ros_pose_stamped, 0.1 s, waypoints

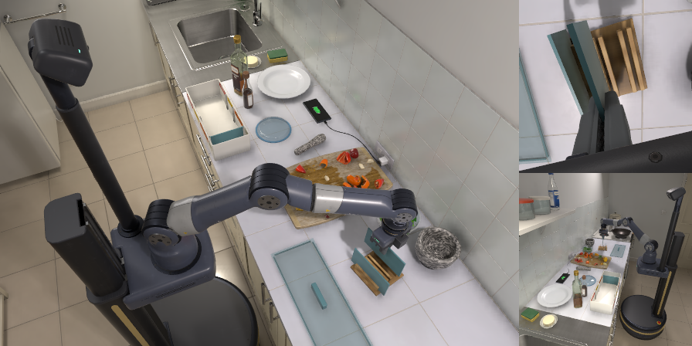R 642 -284 146, 1 0 -100, 98 22 1, 3. Base. Camera 117 -714 1226, 21 60 -77, 93 -37 -4
pose: {position: {x: 0.6420, y: -0.2843, z: 0.1464}, orientation: {x: 0.626, y: 0.779, z: 0.002, w: 0.005}}
gripper: {position: 0.0031}
base: {forward: 0.0000, left: 0.0000, turn_left: 0.000}

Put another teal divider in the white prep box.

pose: {position: {x: 0.5988, y: -0.1489, z: 0.1864}, orientation: {x: 0.529, y: 0.849, z: -0.001, w: 0.003}}
gripper: {position: 0.0001}
base: {forward: 0.0002, left: 0.0004, turn_left: -0.001}
